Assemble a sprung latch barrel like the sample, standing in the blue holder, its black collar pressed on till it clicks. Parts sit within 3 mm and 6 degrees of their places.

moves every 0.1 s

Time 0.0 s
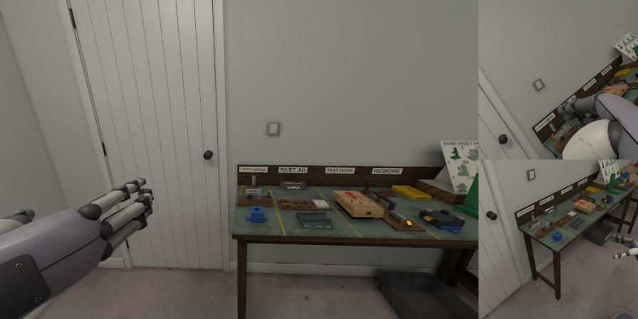C517 R459522289457509590589490544081t513490603i518589604m503590605r489590602e530523249

hold
Rm500499500
Ri498500500m500484499r500491501
Ri496500500m500463488r500464495
Ri496500500m501452468r502446473
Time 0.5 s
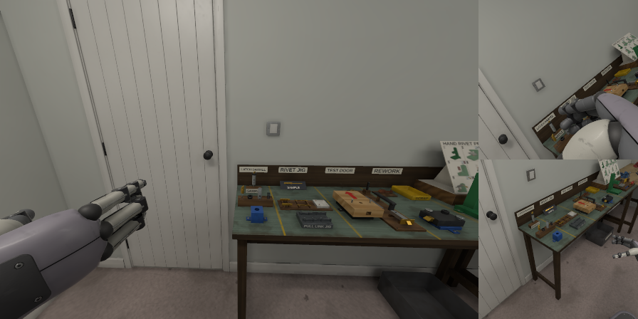C517 R459522289457509590589490544074t513490603i515589604m503564600r489568602e530523249

Ri497500500m502463463r502455456
Rm502482472r502478459
Rr501496477
Rm500498494
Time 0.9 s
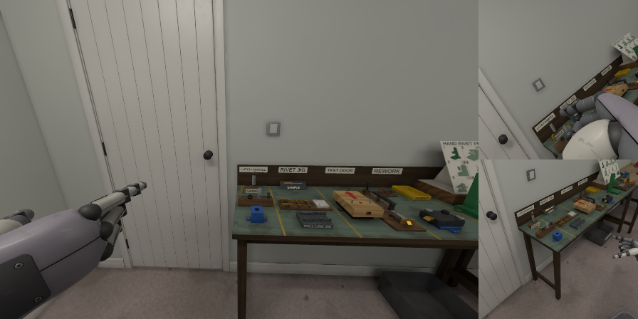C517 R459522289457509590589490544061t513489603i513589604m505537567r491534558e530523249

Rm500500496r500500497
Rm500500496 B503501502
B511502506
B522504511
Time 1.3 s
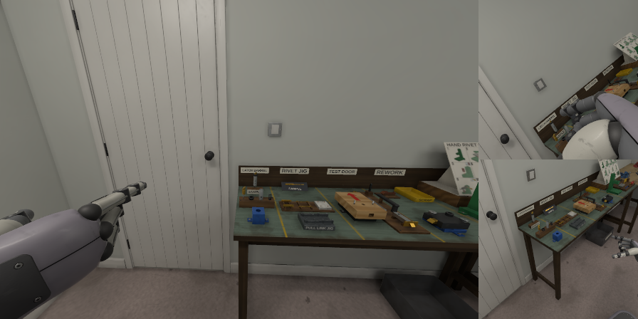C516 R459522289457509590589490544061t513489603i513589604m505536562r491534555e530524250

B533506517
B542508523
B550509527
B557511530
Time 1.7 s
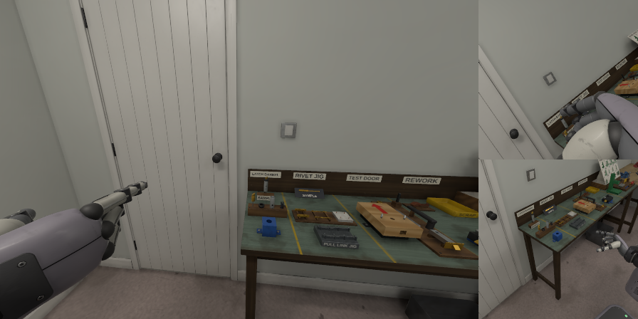C516 R459522289457509590589490544061t513489603i513589604m505536562r491534555e530524246

B562512533
B564513535
B565513536
B564513535
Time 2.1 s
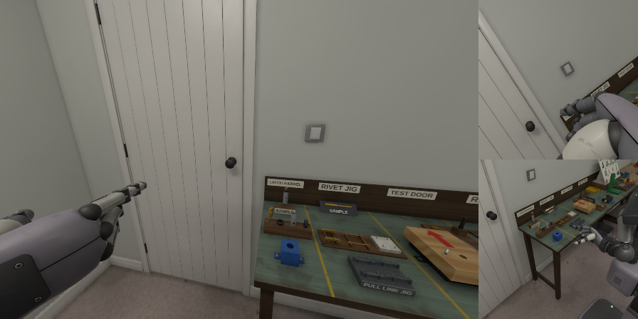C517 R459522289457509590589490544061t513489603i513589604m505536562r491534555e529523245

B561512533
B556511530
B550510527
B543509523
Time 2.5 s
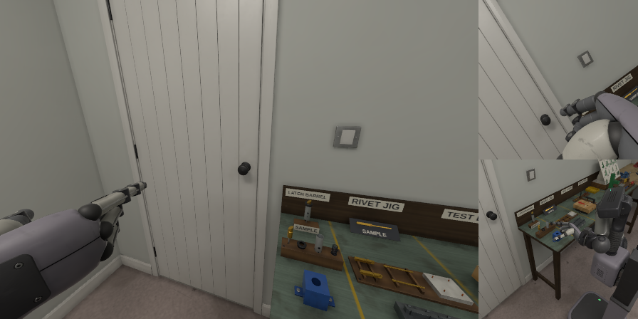C517 R459522289457509590589490544061t513489603i513589604m505536562r491534555e529523246

B534506518
B523504513
B512502507
hold
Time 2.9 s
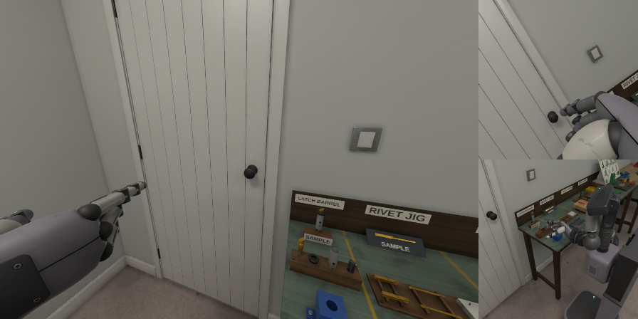C517 R459522289457510590589490544061t513489603i513589604m505536562r491534555e529523248

hold
hold
hold
hold
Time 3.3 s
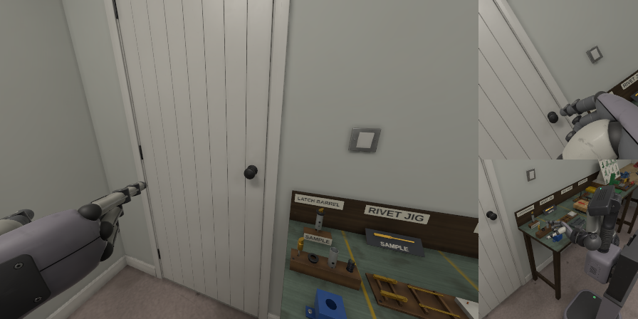C517 R459522289457509590589490544061t513489603i513589604m505536562r491534555e530523249

R500499501
R499497502502499501500
R498492504504497502500
R496486508507494503500
R494479511511491503500
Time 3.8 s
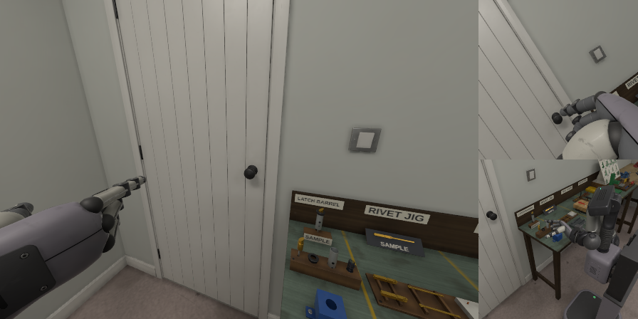C517 R459521289455507589589490545061t513489603i513589604m505536562r491534555e531523249

R493472514515488504500e513498499
R492465515518485503500e517498498
R491459514522482502500e520498498
R491455512525480500500e523498499
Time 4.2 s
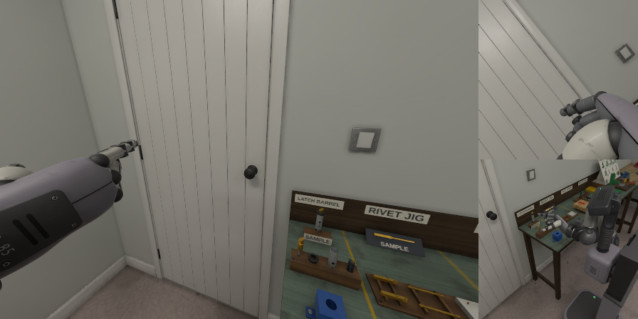C517 R456511294444491582582485555061t513489603i513589604m505536562r491534555e535523249

R492454509527478496500e526499499
R492455505529477492500e529500498
R493461501530476486500e532501497
R494470498530477480500e533502497
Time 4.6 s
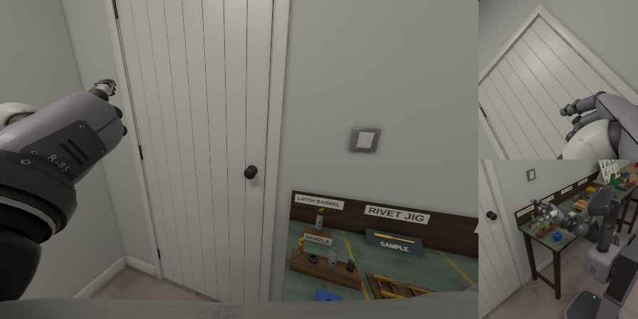C517 R453496296425472560567464565061t513489603i513589604m505536562r491534555e544523248

R496483498529478474500e535503496
R498500499527481467500e536505496
R502518504524484461500e538507495
R509537510520488455500e538508494
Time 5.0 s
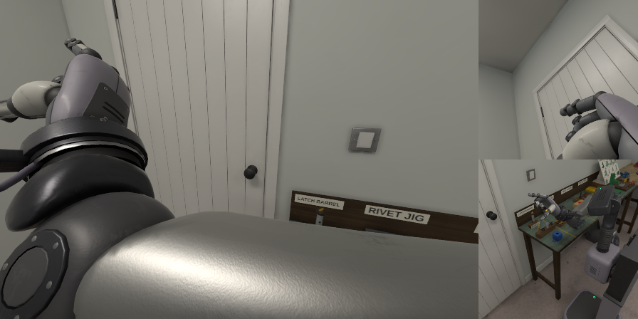C517 R451492294406486530530425559061t513489603i513589604m505536562r491534555e555524247

R519555520516493451500e539510493
R531571529511498447500e538511492
R545583538506504445500
R560591545501509444500
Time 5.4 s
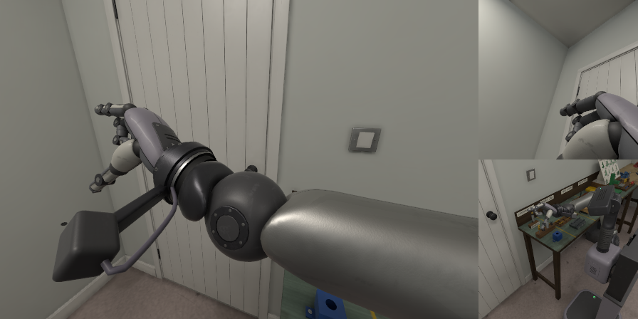C517 R459513302410534527481414547061t513489603i513589604m505536562r491534555e567527244

R575594548497514445500e534515490
R589594547494518447500e532515489
R600589544491522449500e530516488
R608583539489524452500e527516488
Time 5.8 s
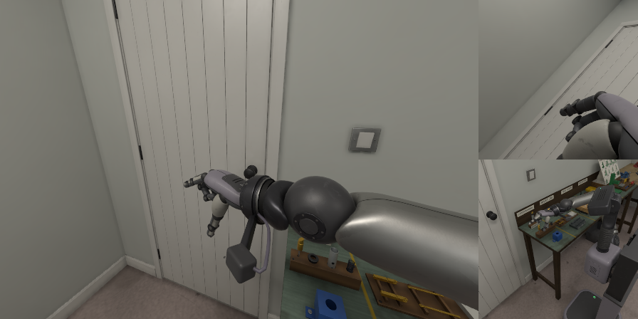C517 R481541315443574535448434554061t513489603i513589604m505536562r491534555e578532241

R612574531488526456500e524516489
R610564522488526460500e522515489
R605554514489525464500e519513490
R596544507489524468500e516512491
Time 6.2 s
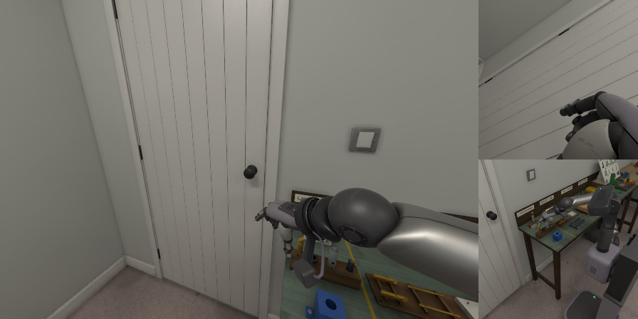C517 R523567325498595532444473578061t513489603i513589604m505536562r491534555e585537237

R585535501490522473500e514511492
R572527497492519477500e511509493
R557520496494515482500e509507495
R542514495495512486500e506505496
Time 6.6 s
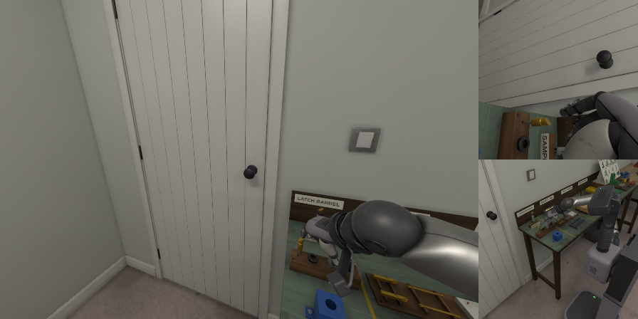C517 R547577325527594521457492590061t513489603i513589604m505536562r491534555e590541235

R527508496497508491500
R514504498498505495500
hold
hold
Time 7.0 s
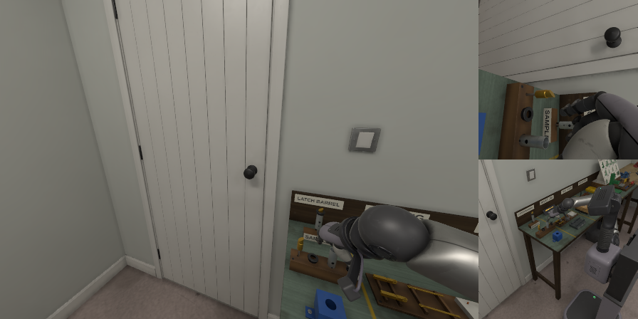C517 R556580324538592514465500594061t513489603i513589604m505536562r491534555e591542234

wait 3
R498499500
R497498500
hold
hold
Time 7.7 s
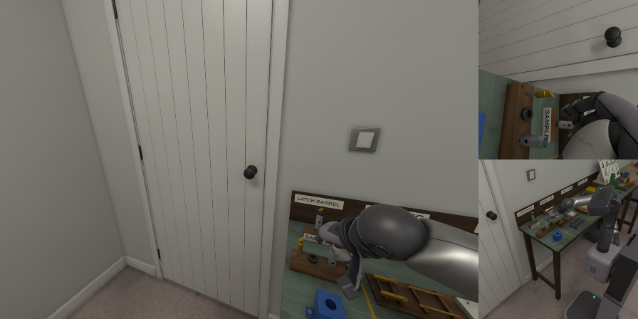C517 R556580324538591514465500594061t513489603i513589604m505536562r491534555e590542235

hold
hold
R504502508500499500500t500507501i500493501
R511505518500498500500t500512501i500489501
R520510533500496500500t500512501i500487501
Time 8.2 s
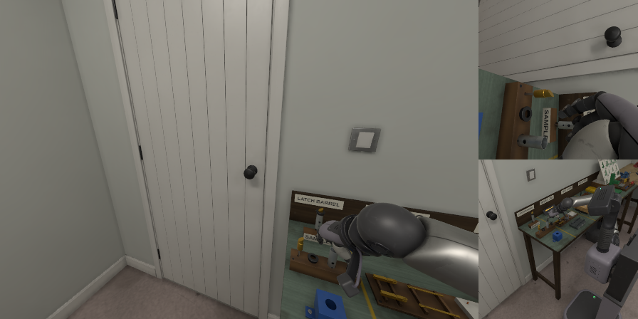C517 R557580325538591514465500594055t513493604i513585605m505536562r491534555e590542236

R527514545500495501500t500512500i500487500
R531520550500494501500t500510500i500494500e501518532
R530525548500495501500t500506500i500495500e501521532
R522528536500496500500t500503500i500497500e502519525
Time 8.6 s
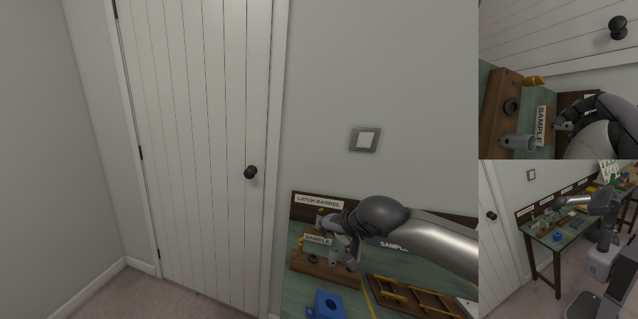C517 R565585338536592516460500592034t513507604i513572605m505536562r491534555e591547244

R513527521t500510499i500488499m500500499r500500499
R505519509t500503500i500496500m500501500r501500500
R501510503t501515498i501486498m500500498r500500498
Rt500497500i500505500m500500501r500500501
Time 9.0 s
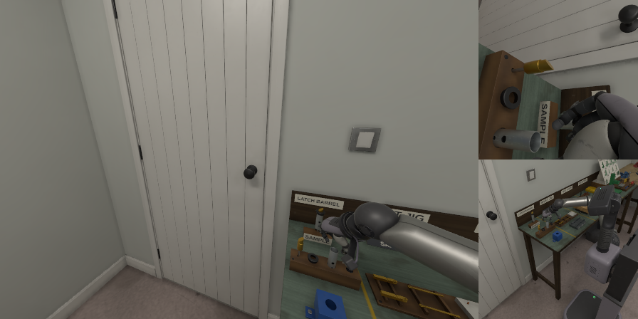C517 R570593346535592517457500590024t513513604i513564605m505537562r492534555e591550248

hold
Ri499509501r500500501
hold
R498500499t500505500i500496500
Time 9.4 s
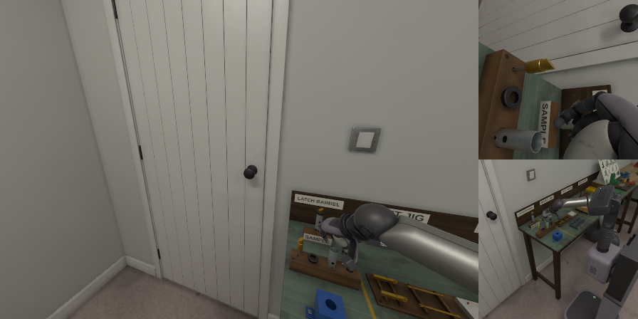C517 R570593346535592517457500590029t513511604i513568605m505536562r492534555e591550248

R498504499i500495500
R498508499t500506500i500495500
R499513499t500504500i500495500
R499514499t500503500i500496500
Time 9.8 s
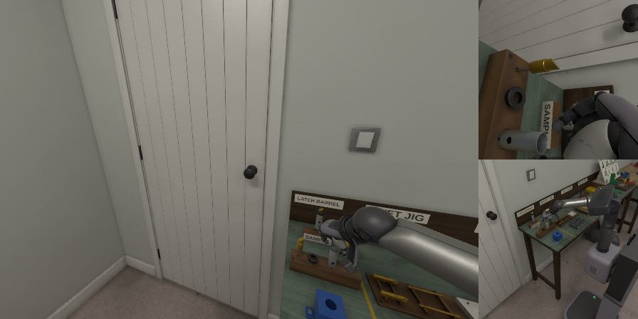C517 R570595346536592517457500590020t513517604i513563605m505536562r492534555e591551248

R499513499t500503500i500496500
R499509499t500503500i500496500
Rt500503500i500496500
Rt500503500i500496500
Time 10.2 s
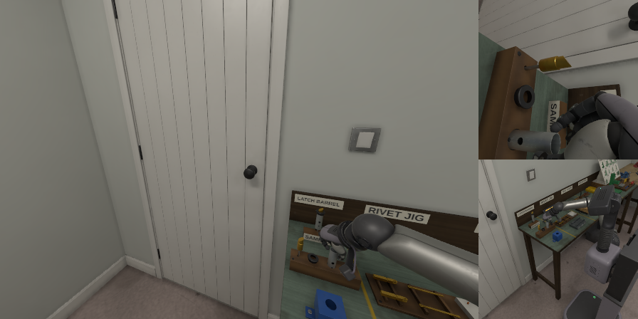C517 R570599345535592517457500590015t513520604i513558605m505536562r492534555e592551249

R499500500t500504500i500496500
Ri500496500
Rt500504500i500496500
Rt500499500i500499500
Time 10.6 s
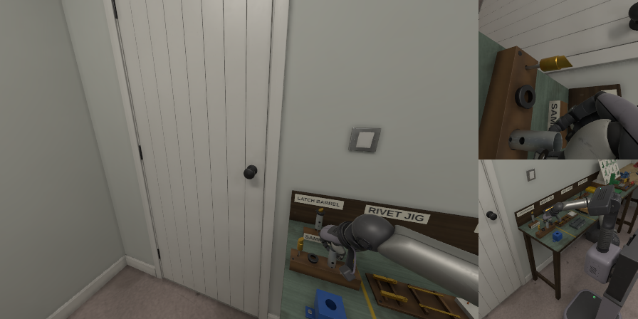C517 R570599346535592517457500590010t513523604i513555605m505536562r492534555e592551249

Rt500505499i500495499m500500499
Rt501511497i502489496m500500497r500500498
Rt501516495i502485495
R499498500m500500497r500500497
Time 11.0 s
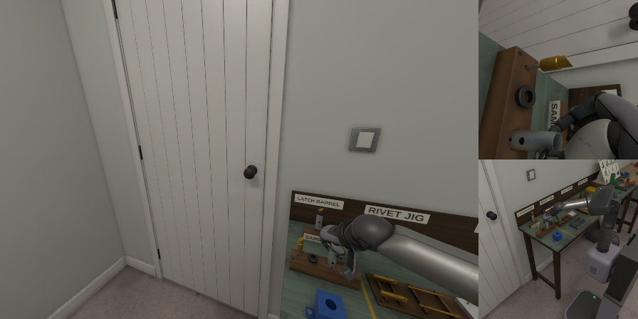C517 R570599346535592517457500590008t513524604i513553605m505536560r492534554e592551249

R499489500t501516495m500500497
R497480498r500500498
R492472489t501515496i502485495m500500497r500500498
R486470478r500500498e502491484
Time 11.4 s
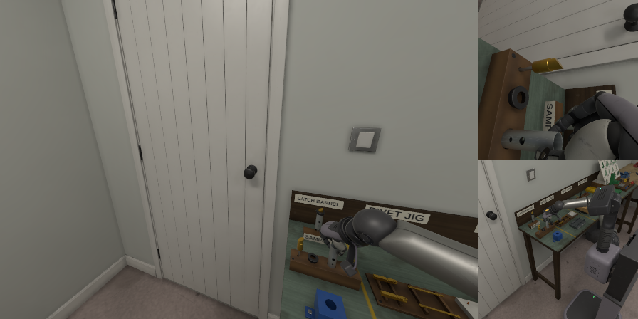C517 R569595345535592517457500590008t513524604i513553605m506537557r492534552e591550248

R477475462
R470482450m500500498r500500498
R466489443
R466495442e507495466
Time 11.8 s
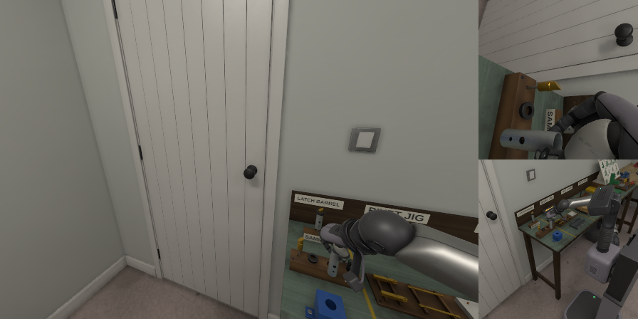C517 R561588331536592517457500590008t513524604i513553605m506537555r492534549e593546238

R471501451m500501498r500501498
R478505463
R486504478
hold
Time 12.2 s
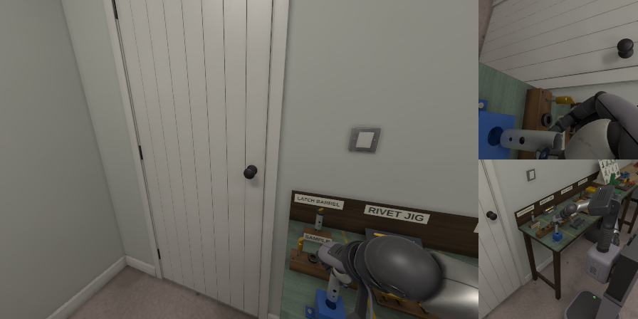C517 R554589318536592517457500590008t513524604i513553605m506538553r492535548e595546231

Rr500501499
hold
hold
R499503499500499501500
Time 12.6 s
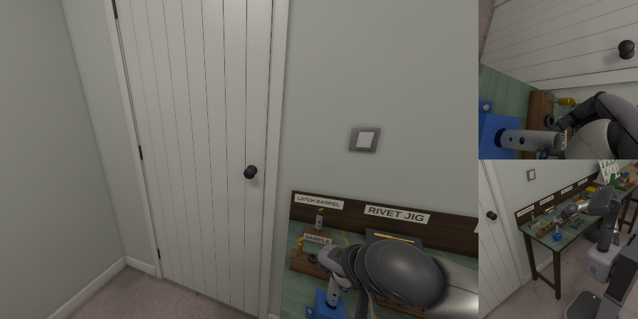C517 R553589317536592517457500590008t513524604i513553605m506538553r492536547e595546231

R499506499
R499509499
R499511499
R499514500
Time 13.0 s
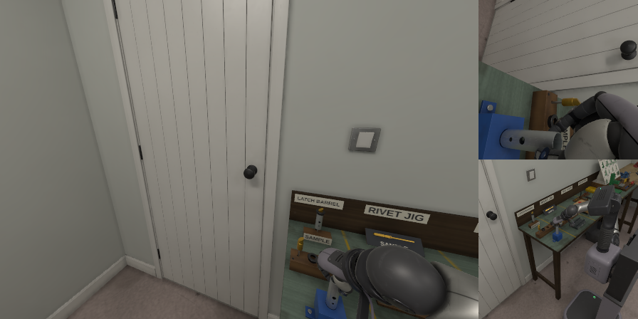C517 R553591317534592517457499590008t513524604i513553605m506538553r492536547e595547230

R499517500
R499516500
R499513500
R499509500
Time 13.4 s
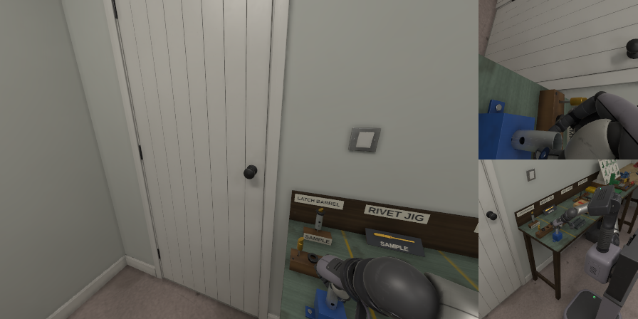C517 R553597317534592517457499590008t513524604i513553605m506538553r492536547e596548231

hold
hold
hold
hold
R499500500
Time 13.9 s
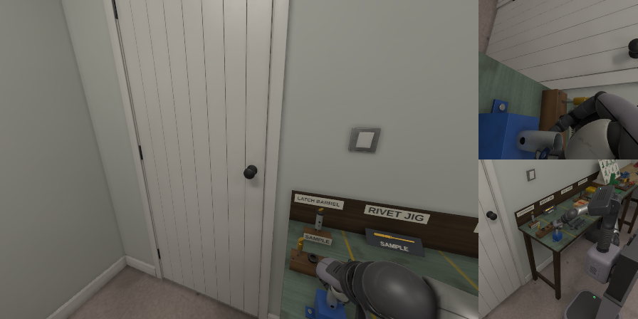C517 R553598317534592517456499590008t513524604i513553605m506538553r492536547e596548231

Rt500508498i501493498
R499501500t501500500i500499500
Rt500498500i500502500
Rt500497500i500503500
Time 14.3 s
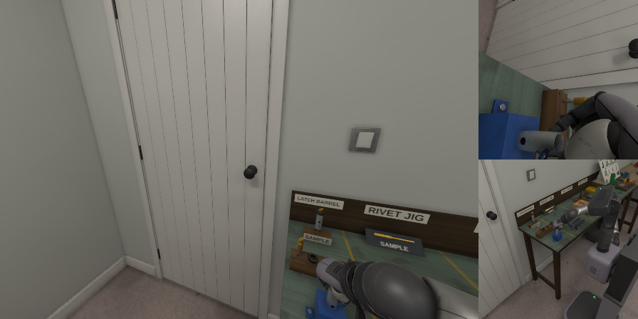C517 R553598317535592517457499590011t513523604i513555605m506538553r492536547e596548231

R499500500t500497500i500504500
R499497500t500493500i500508500m500499502r500499502
R499491500t500492500i500509500m500500505r500499504
R499483500t500493500m500500505r500498505
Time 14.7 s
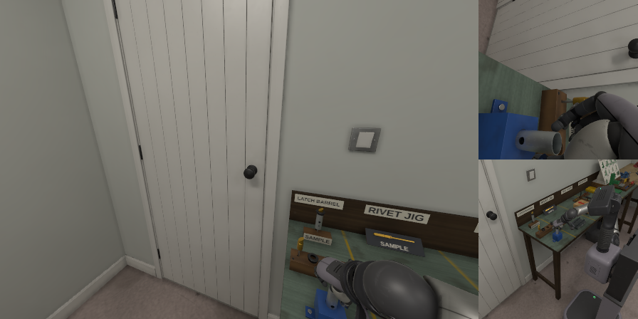C517 R553597317534592517457499590022t512516604i513563605m506537556r492535549e596548231

R503475504m500500505r500499505
R510470510m500500505r500500505e498497500
R521472520500502500500m500499504r500500504e499500505
R532480530500503500500e500503511
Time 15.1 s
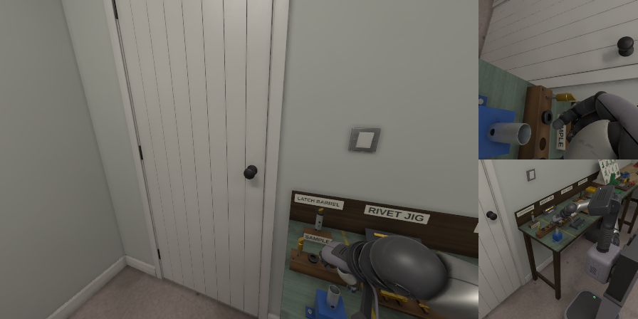C517 R557588320535592517457499590025t512513604i513565605m506537562r492534555e596547231

R541489538500505500500e499504516
R546495542500505499500e498505520
R547500543500505499500e497506523
R546504542500505499500e497507525
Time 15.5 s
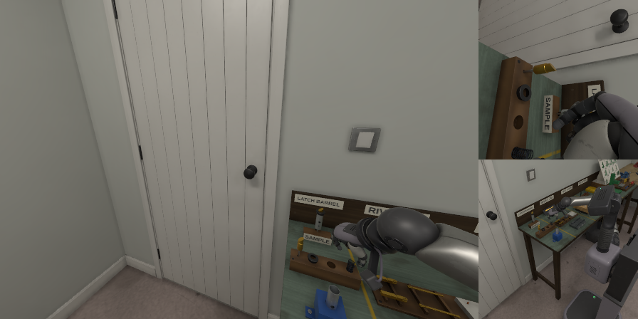C517 R572587333536592515462500593025t512513604i513565605m506536562r492534555e595548237

R538513535500504499500
R527525524500503499500
R515532513
R506531506
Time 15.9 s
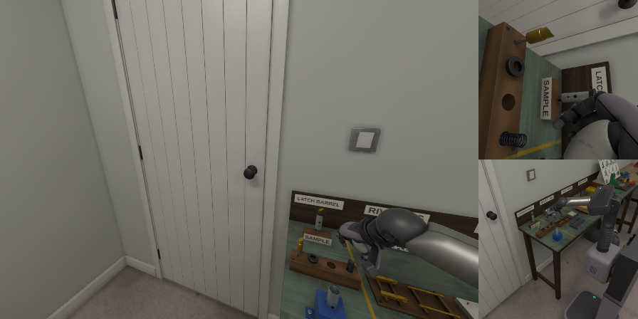C517 R580593341536592513465501594025t512513604i513565605m506536562r492534555e595551243

R501523502
R499514500
hold
hold
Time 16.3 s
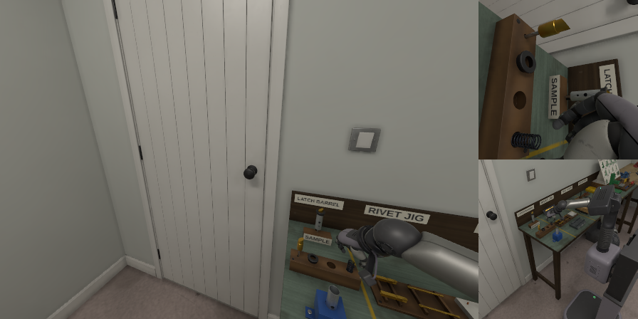C517 R581599341537592513465501594025t512513604i513565605m506536562r492534555e595553243

hold
hold
R499502500501500500500t500505500i500496500
R499506500i500495500
R500510500t500505500i500495500
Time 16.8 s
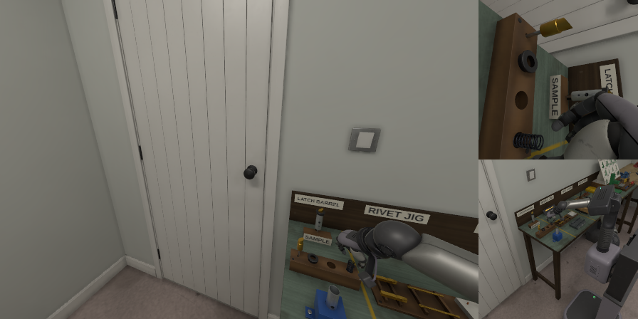C517 R581600341537592514465500594021t512516605i513562605m506536562r492534555e595553243

R500511500t500505500i500495500
R499510500t500504500i500495500
R499507500t500504500i500495500
Rt500504500i500495500
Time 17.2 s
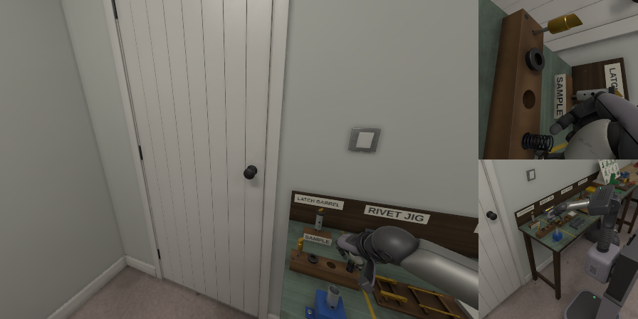C517 R581604342537592514465500594013t513521605i513556605m506536562r492534555e596554244

Rt500504500i500495500
Rt500504500i500495500
Rt500504500i501495500
Rt500505500i501495500
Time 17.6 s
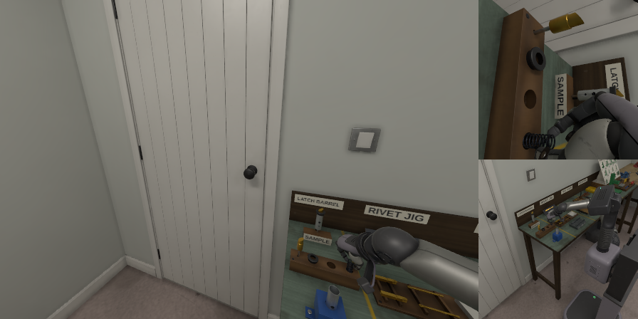C517 R581604342537592514465500594006t513525605i513551606m506536562r492534555e596554244

Rt500501500i500498500
Rt500505498i500495498r500500499
Rt501509497i501491496m500500498r500500498
Rt501512496i502489496m500500497
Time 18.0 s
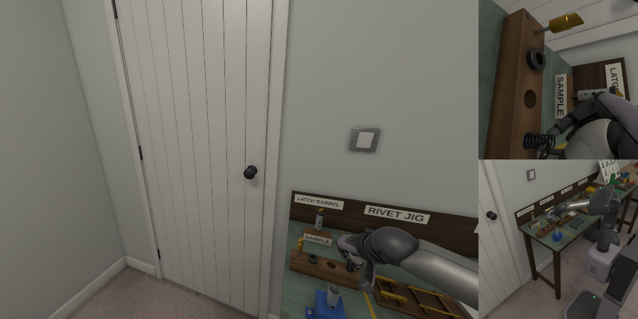C517 R581604342537592514465500594005t513526604i513550605m506536562r492534555e596554244

Rr500500497
Rm500500497
R499498499m500500497r500500498
R499490499i502489496r500500498
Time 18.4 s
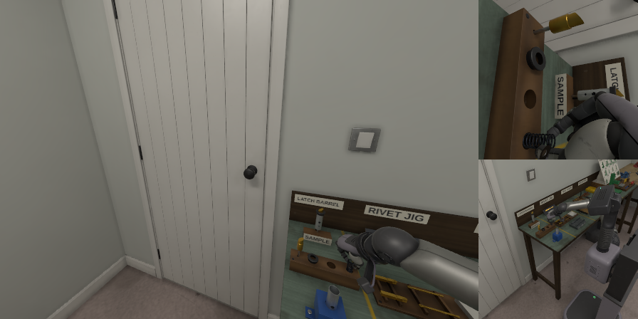C517 R581604342537592514465500594004t513527604i513550605m506536557r492534552e596554244

R498480499e499498498
R496465497m500500497r500500498e497493496
R491455493e496489493
R479456482r500501498e496485487
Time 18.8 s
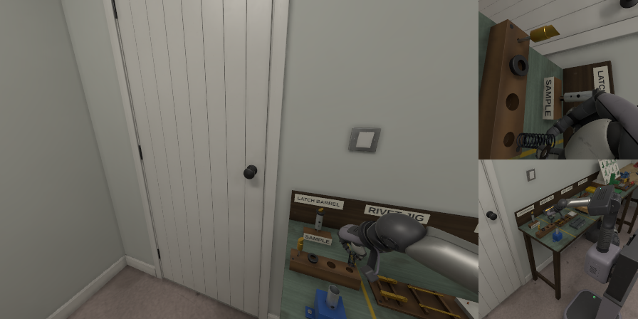C517 R580593340537592514465500594004t513527604i514550605m506536555r492534550e595552242

R465464471e496484482
R455473461m500501499r500501498e497484478
R451479457e496484477
R450484457e495485479
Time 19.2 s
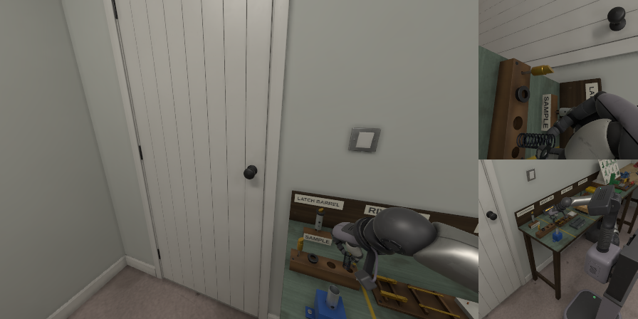C517 R566585329537592514465499594005t513527604i514550605m506537554r492535547e594547236

R452489459e494486483
R461496466m500501499r500501499e495490487
R471501474e496493491
R482503485e498496495
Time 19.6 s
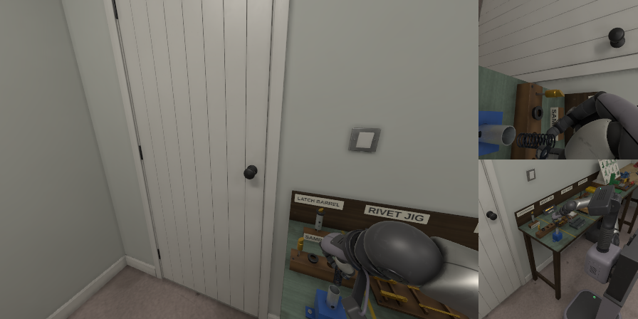C517 R555583318537592514465499594005t513527604i514550605m506538553r492536547e592543231

Re499498498
hold
R498500499
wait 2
R499500500501500500500t502511497
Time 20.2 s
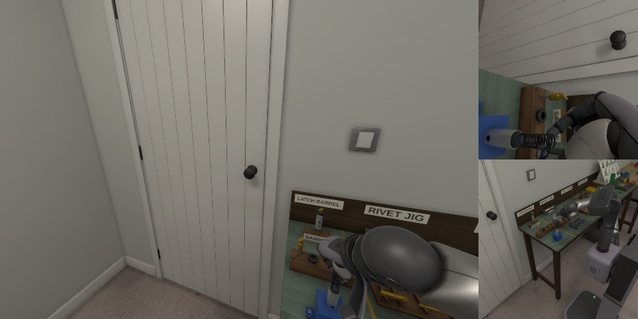C517 R553584317537592514465500594005t513527604i514550605m506538553r492536547e592542231

R499502500503500501500
R500504499504500501500
R500506499504500501500
R500511499
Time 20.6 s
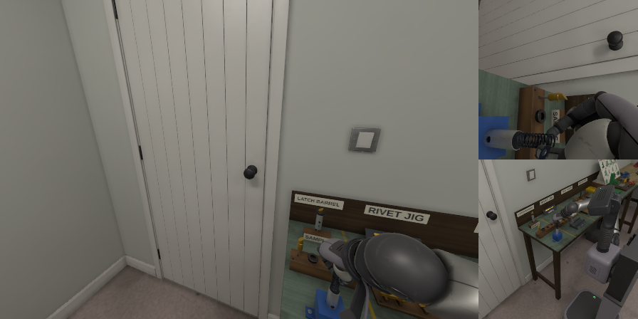C517 R553585317536592517465497594005t514526604i514550605m506538553r492536546e593544229

R499517500
R499521500
R499521500
R499516500
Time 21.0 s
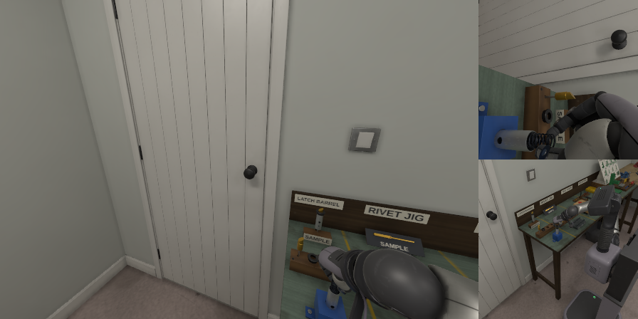C517 R553590317536592518465495594005t514526604i514550605m506538553r492536546e594545230

hold
hold
hold
hold
Rt501508498i501492498
